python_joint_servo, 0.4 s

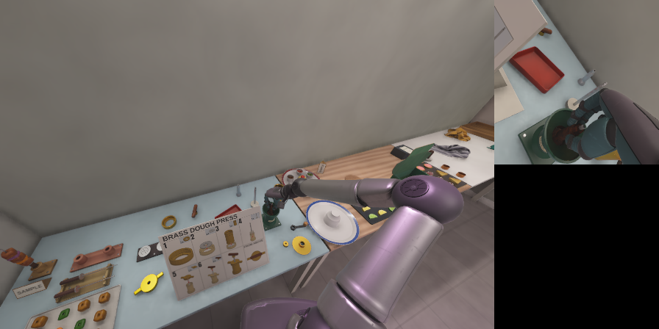R joints 44 53 53 105 -21 19 -45, 545 62 132, 0 0 -100, 62 79 0, 12, tips 15 31 125, 24 57 126, 6 58 125, -10 40 66, -21 39 59. Torso joints 680. Base. Camera 28 157 825, 77 4 -63, 5 -100 0
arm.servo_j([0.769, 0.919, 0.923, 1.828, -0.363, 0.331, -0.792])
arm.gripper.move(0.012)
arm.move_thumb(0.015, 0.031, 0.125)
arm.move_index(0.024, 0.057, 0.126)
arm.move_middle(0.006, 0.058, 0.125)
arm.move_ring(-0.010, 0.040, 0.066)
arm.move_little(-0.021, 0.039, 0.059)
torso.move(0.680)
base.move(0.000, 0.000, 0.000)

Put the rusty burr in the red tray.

arm.servo_j([0.784, 0.895, 0.945, 1.830, -0.352, 0.354, -0.789])
arm.gripper.move(0.000)
arm.move_thumb(0.016, 0.048, 0.120)
arm.move_index(0.022, 0.047, 0.122)
arm.move_middle(0.006, 0.051, 0.122)
arm.move_ring(-0.010, 0.040, 0.061)
arm.move_little(-0.020, 0.039, 0.056)
